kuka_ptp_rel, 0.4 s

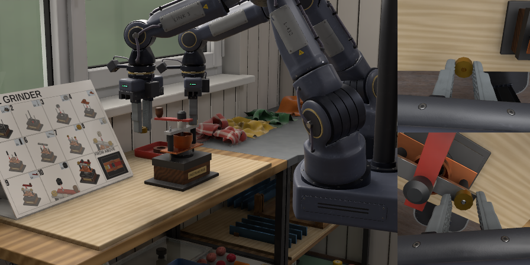R joints -59 56 -54 82 25 67 163, 492 -7 175, 0 0 -100, 40 -92 0, 32. L joints -38 42 -57 83 16 68 150, 521 236 199, 0 0 -100, -25 -97 0, 22. Torso joints 508. Base. Camera -208 1578 520, 39 -90 -22, -92 -40 0

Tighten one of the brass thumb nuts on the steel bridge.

R: PTP_REL {A1 -0.06, A2 -0.76, A3 -0.31, A4 -0.77, A5 -0.45, A6 1.38, A7 0.06}
R: GRIP(36.3)
L: PTP_REL {A1 -1.54, A2 0.40, A3 -0.23, A4 0.48, A5 0.37, A6 -0.04, A7 2.10}
L: GRIP(0.4)
